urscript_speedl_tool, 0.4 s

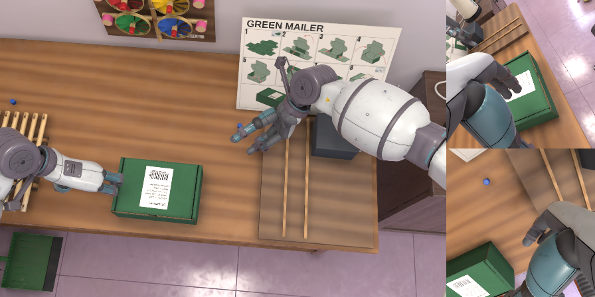R 53 1091 388, -83 37 -42, 40 92 1, 58, tips 21 4 153, 21 111 154, 9 54 93. L -333 1062 262, -15 99 2, -99 -15 -2, 99, tips 21 2 153, 30 -118 154, 6 -117 154. Base. Camera 2100, 0 95 32, 100 0 0

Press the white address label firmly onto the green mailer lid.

speedl(in_tool([0.001, 0.000, -0.001, 0.00, 0.00, 0.00]), a=5) # right
rq_move(131) # right
set_thumb([0.000, 0.000, 0.000]) # right
set_index([0.000, 0.000, 0.000]) # right
set_middle([0.000, 0.000, 0.000]) # right
speedl(in_tool([0.001, 0.000, -0.001, 0.00, 0.00, 0.00]), a=5) # left
rq_move(43) # left
set_thumb([0.000, 0.000, 0.000]) # left
set_index([0.000, 0.000, 0.000]) # left
set_middle([0.000, 0.000, 0.000]) # left
set_base([0.000, 0.000, 0.000])
